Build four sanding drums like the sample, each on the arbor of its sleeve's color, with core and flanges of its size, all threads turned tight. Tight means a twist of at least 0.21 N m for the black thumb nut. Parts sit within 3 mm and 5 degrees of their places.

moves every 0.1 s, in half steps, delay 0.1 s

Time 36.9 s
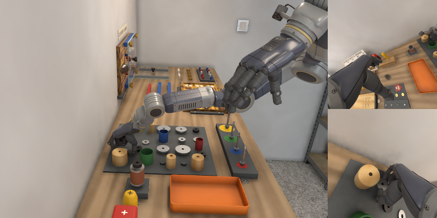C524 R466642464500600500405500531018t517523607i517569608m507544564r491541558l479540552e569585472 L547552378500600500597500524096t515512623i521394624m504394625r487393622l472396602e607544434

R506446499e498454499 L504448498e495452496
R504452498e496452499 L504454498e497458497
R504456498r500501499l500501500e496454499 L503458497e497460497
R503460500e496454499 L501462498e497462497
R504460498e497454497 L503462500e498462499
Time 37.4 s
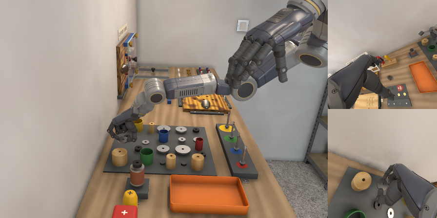C524 R466629464500600500405500531018t517523607i517569608m507545562r490542557l478542551e569574472 L547539378500600500597500524096t515512623i521394624m504394625r487393622l472396602e606532434

R504456498e497454497 L504460498e498460499
R506456499e496454499 L504458498e498458499
R506466499e496452499 L504466498e500464500
R504480498e496462499 L504482498e500478500
hold
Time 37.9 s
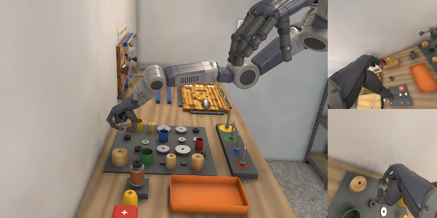C524 R466619464500600500405500531018t517523607i517569608m507545562r490542556l478542551e569563472 L547528378500600500597500524096t515512623i521394624m504394625r487393622l472396602e606521434

R503498500
hold
hold
R507494498
R524488499500498500500
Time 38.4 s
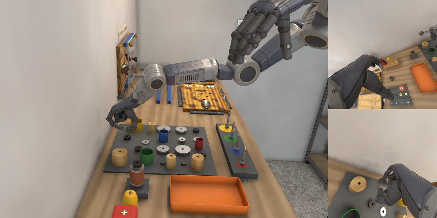C524 R466619464500600500405500531018t517523607i517569608m507545562r490542556l478542551e569561472 L547528378500600500597500524096t515512623i521394624m504394625r487393622l472396602e607520434

R547482500500496500500
R574484501500492500500
R592488501500490500500
R602494501500490500500
R604498502501490498500
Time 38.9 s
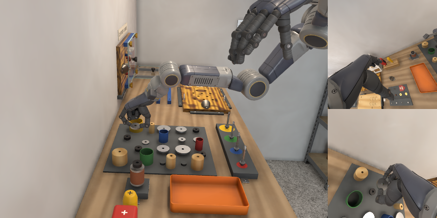C524 R481616464500600500403500526018t517523607i517569608m507545562r490542556l478542551e582577475 L547528378500600500597500524096t515512623i521394624m504394625r487393622l472396602e607520434

R604500500501490498500
R604500500501488498500
R604500500501488498500
R604500500500490500500
R604500500500490500500
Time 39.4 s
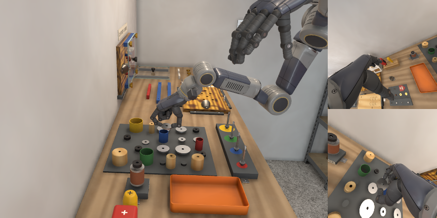C524 R508615464499600500401499516018t517523607i517569608m507545562r490542556l478542551e606591478 L547528378500600500597500524096t515512623i521394624m504394625r487393622l472396602e607520434

R604500500500488497500
R602500501500488497500
R602502501501490498500
R602502501500490500500
R604500500500490500500
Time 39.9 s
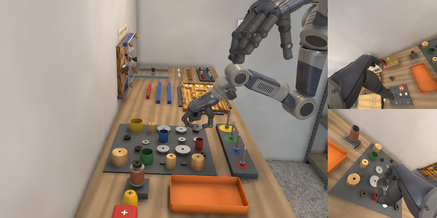C524 R536616465499600500400499506018t517523607i517569608m507545562r490542556l478542551e632596481 L547528378500600500597500524096t515512623i521394624m504394625r487393622l472396602e607520434

R604500500501490498500
R601500500501488498500
R592500501500490500500
R581500502498492499500
R560500500500494497500
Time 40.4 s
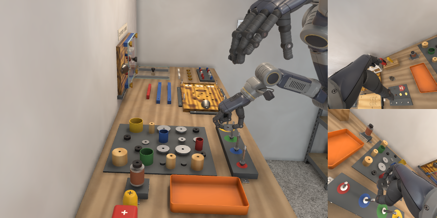C524 R563616465499600500400499497018t517523607i517569608m507545562r490542556l478542551e662589485 L548528378500600500597500524096t515512623i521394624m504394625r487393622l472396602e606520434

R537500499500496500500
R520500498500498500500
hold
hold
hold
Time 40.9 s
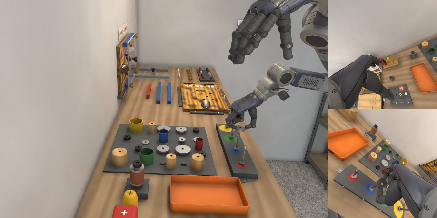C524 R572616465500600500400500493018t517523607i517569608m507545562r490542556l478542551e672584487 L547528378500600500597500524096t515512623i521394624m504394625r487393622l472396602e606520434

R503498500
hold
R502504501
R502514501
R502520501
R500518500
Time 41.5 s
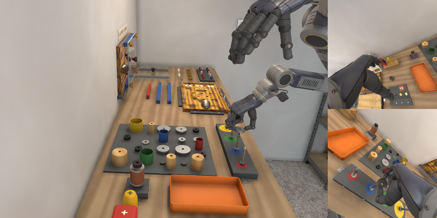C524 R572618466500600500400500493018t517523607i517569608m507545562r490542556l478542551e672584487 L547528378500600500597500524096t515512623i521394624m504394625r487393622l472396602e606520434

R501514498
R501514498
R503518500
R503524500
R503530500
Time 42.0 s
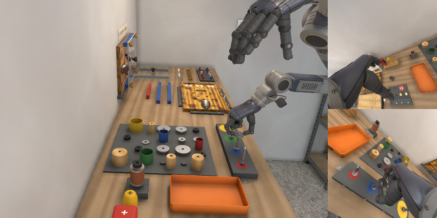C524 R572623466500600500400500493018t517523607i517569608m507545562r490542556l478542551e673583487 L547528378500600500597500524096t515512623i521394624m504394625r487393622l472396602e606520434

R503536500
R501538498
R503538500
R503534500t500504498i500495498r500501499
R501526498t500503498i500496498m500500501r500501500
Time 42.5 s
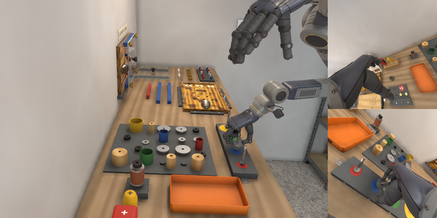C524 R572633466500600500400500493018t517523607i518569608m507545562r490542556l478542551e674582487 L547528378500600500597500524096t515512623i521394624m504394625r487393622l472396602e606520434

R501516498m500500502l500499501
Rr500500501
hold
hold
Rt499501499i500498499
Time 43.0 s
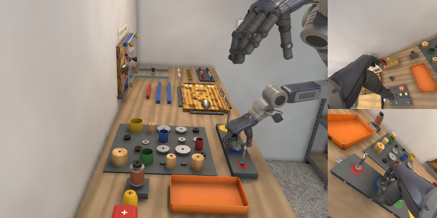C524 R572636466500600500400500493018t518523607i517569608m507545564r490543557l478541552e674582487 L548528378500600500597500524096t515512623i521394624m504394625r487393622l472396602e606520434

R501498498t500501500i500499500
R501496498t500498500i500501500
R503492497t500497500i500503500
R503472497t500495500i500505500
R501448498t499493501i499508500m500499502r500499501l500500501
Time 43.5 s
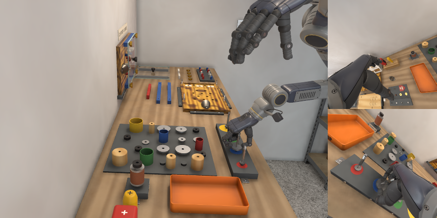C524 R572635466500600500400500493021t517521607i517571608m507545564r490543557l478541552e674582487 L547528378500600500597500524096t515512623i521394624m504394625r487393622l472396602e606520434

R501422498i499507500m500499505r500498503l501499504
R498406499m500500506r500497504l500499503
R472418506500504500500t499499500m500500507r500499506l500500503
R441442512500506500500l500500503
R416470517501506498500r500501503l500500502
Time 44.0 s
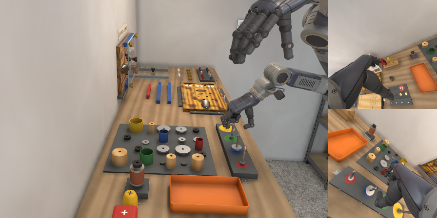C524 R568614467499600500400499495031t516515608i516579608m507544572r490540562l478540556e669586486 L548528378500600500597500524096t515512623i521394624m504394625r487393622l472396602e606520434

R404494520501508498500m500500501r500500502l500500502
R401506520500508500500m500500501r500500502
R401510520500508500500l501499502
R402514518500506503500 L506498499
R404518520500506503500
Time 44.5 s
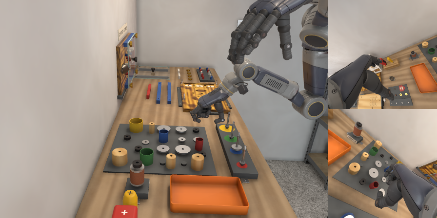C524 R541614472501600500400501502031t516515607i516579608m507544574r490540566l478540559e639595481 L547528378500600500597500524096t515512623i521394624m504394625r487393622l472396602e606520434

R404518520502508501500
R402518518502508501500
R402520518500508503500
R402520518500508503500
R402518518500506503500
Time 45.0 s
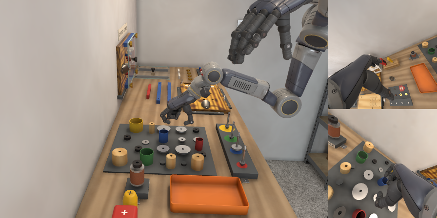C524 R513620477501600500400501509031t516515607i516579608m507544574r490541566l479539559e615594480 L547528378500600500597500524096t515512623i521394624m504394625r487393622l472396602e607520434

R404518520500506503500
R414518517500506503500
R426514515502506501500
R448510509502504501500
R469506506500504503500
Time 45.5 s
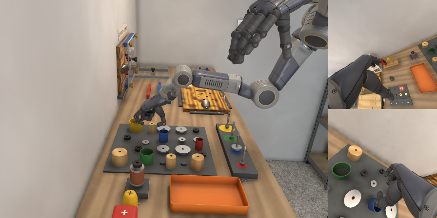C524 R489624482501600500401501514031t516515607i516579608m507544574r490541566l479539559e594585480 L547528378500600500597500524096t515512623i521394624m504394625r487393622l472396602e607520434

R489504501
hold
R504500498
hold
R503502500t500503499i500496500
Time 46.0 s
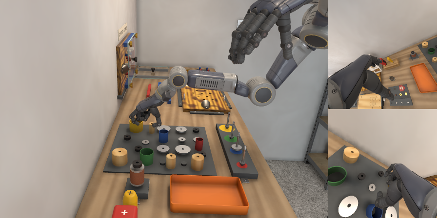C524 R486625483500600500401500515031t516515607i516579608m507544574r490541566l479539559e590583480 L547528378500600500597500524096t515512623i521394624m504394625r487393622l472396602e607520434

R503516500t500502500i500498500
R504532498t500504499i500496499m500500498r500500498l500500499
R503546497i500498500m499500500r500499500l500499500
R503554497t500503499i500498499r499500500l501500500
R503552500t501501500i500499501m500500501r500500501l500500501
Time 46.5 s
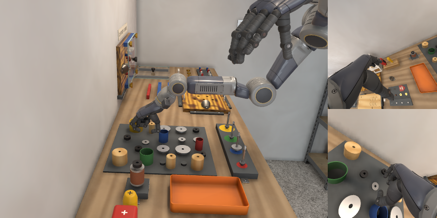C524 R486634483500600500401500515025t516519606i516575607m506544573r490540565l479539559e591584480 L547528378500600500597500524096t515512623i521394624m504394625r487393622l472396602e607520434

R503544500t500501500i500498500l500501500
R503532500t501500500i500500501l500500501
R504522498l501500500
R504512498t500499500i500501500
R501506498
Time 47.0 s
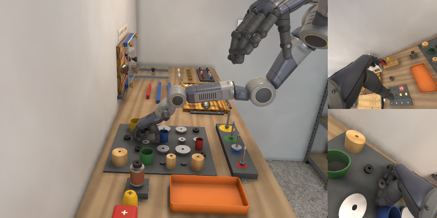C524 R486644483500600500401500515024t517520606i516574608m506544574r490540566l479539560e591583480 L547528378500600500597500524096t515512623i521394624m504394625r487393622l472396602e607520434

R501502498
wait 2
Rt501508500i501492501
Rt501511500i501489501
Rt501510500i501489500
Ri500498500
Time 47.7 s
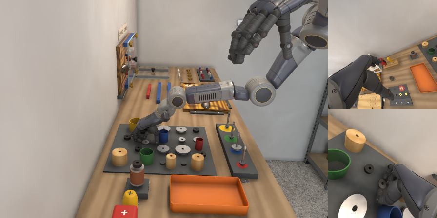C524 R486644483499600500401499515015t517525607i517567608m506544574r490540566l479539560e590583480 L547528378500600500597500524096t515512623i521394624m504394625r487393622l472396602e607520434

Rt500498499i501498499l500500499
Rt500501498i501495497m500500497r500500497l500500498
Rt500503497i502492496l500500497
Rt500505498i501493497m500500497r500500497
Rt500508497i501491497m500500497r500500497l501500497
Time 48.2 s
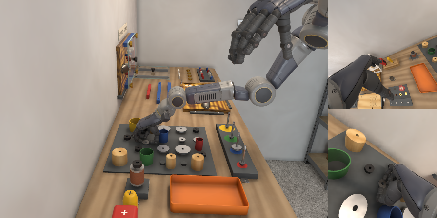C524 R486644483500600500401500515013t517526606i518565607m506544572r490540564l479539558e590583480 L547528378500600500597500524096t515512623i521394624m504394625r487393622l472396602e607520434

Ri501490497m500500497
Rm500500497r500500497l500500498
Rt500507497m500500497r500500497l500500498
hold
R503496500m500500497r499501497l500501498
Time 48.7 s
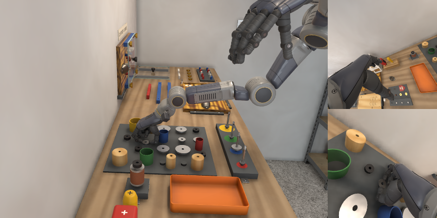C524 R486644483500600500401500515013t518527607i517565608m506544567r491540560l479539554e590583480 L547528378500600500597500524096t515512623i521394624m504394625r487393622l472396602e607520434

R503490500
R503474500
R503454500m500501498r500501499l500501499
R505428497500498500500
R512406492500494500500
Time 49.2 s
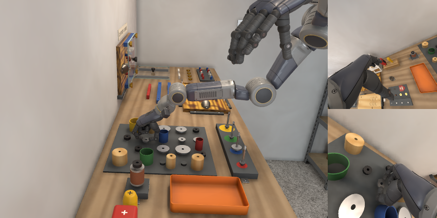C524 R486639483500600500401500515012t518527607i517564608m506544564r490541557l478541552e591584480 L547528378500600500597500524096t515512623i521394624m504394625r487393622l472396602e607520434

R530404486500492500500t499506497r500502499l500501499
R554418475500490500500
R576442464500488500500
R592470457501488498500
R599488452501490498500
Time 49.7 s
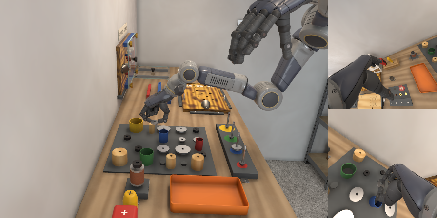C524 R497618478499600500400499508012t518527607i517565608m506545563r490543556l478542551e599588479 L547528378500600500597500524096t515512623i521394624m504394625r487393622l472396602e607520434

R600498450498490499500
R602502451498488499500
R602502451500488497500
R602500451501490498500
R602500451500490500500
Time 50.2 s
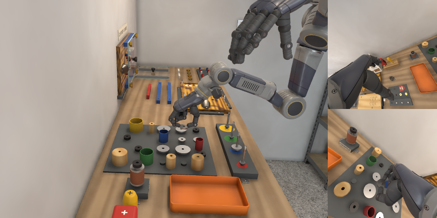C524 R524616466499600500400499498012t518527607i517565608m506545563r490543556l478542551e621595479 L547528378500600500597500524096t515512623i521394624m504394625r487393622l472396602e607520434

R602502451498488499500
R600502453500488497500
R600500453501490498500
R600500453500490500500
R594500455500490500500
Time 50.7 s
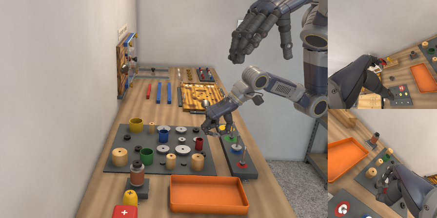C524 R551616453499600500401499488012t518527607i517565608m506545563r490543556l478542551e644595484 L547528378500600500597500524096t515512623i521394624m504394625r487393622l472396602e607520434

R584500460498490499500
R567500469498492499500e543484517
R546502478
R526500487500498500500
hold
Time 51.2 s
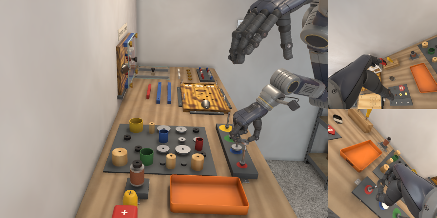C524 R571617444499600500402499481012t518527607i517565608m506545563r490543556l478542551e659590491 L548528378500600500597500524096t515512623i521394624m504394625r487393622l472396602e606520434

hold
hold
hold
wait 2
R500500500
hold
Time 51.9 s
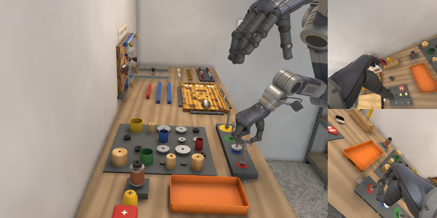C524 R572617443499600500402499480012t518527607i517565608m506545563r490543556l478542551e659590491 L547528378500600500597500524096t515512623i521394624m504394625r487393622l472396602e606520434

R503500500
hold
R503500500
R500506503
R501512506
R502514504
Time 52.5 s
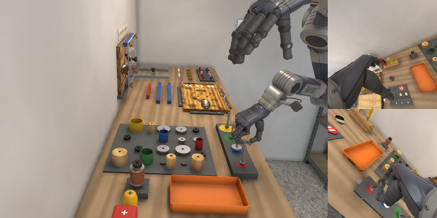C524 R572617443499600500402499480012t518527607i517565608m506545563r490543556l478542551e660590491 L547528378500600500597500524096t515512623i521394624m504394625r487393622l472396602e606520434

R503512503
R503512500
R501516498
R501522498
R503528500
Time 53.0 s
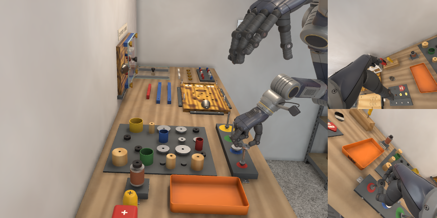C524 R571622444499600500402499480012t518527607i517565608m506545563r490543556l478542551e661589492 L547528378500600500597500524096t515512623i521394624m504394625r487393622l472396602e606520434

R503534500
R503538500
R503538500
R503536500
R503528500
